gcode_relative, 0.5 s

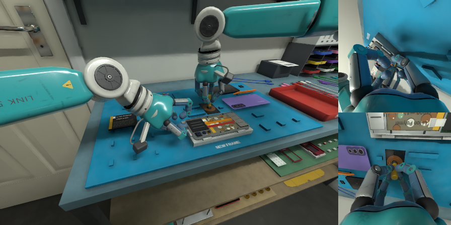R 438 -335 44, -4 -19 -98, 82 55 -14, 7, tips 0 -10 123, 10 0 122, 0 10 122, -10 0 123. L 374 -195 32, -14 -75 -65, 11 64 -76, 5, tips 0 0 123, 19 0 91, 0 -19 91, -19 0 91. Base. Head -27 35. Camera 154 -39 259, 73 -37 -57, -45 -89 0

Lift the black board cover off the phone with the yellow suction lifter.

T1 G91 G1 X1.0 Y4.2 Z0.0 A-6.7 B0.8 C0.3 S0.0
T2 G91 G1 X0.0 Y0.0 Z0.0 A0.0 B0.0 C0.0 S6.5
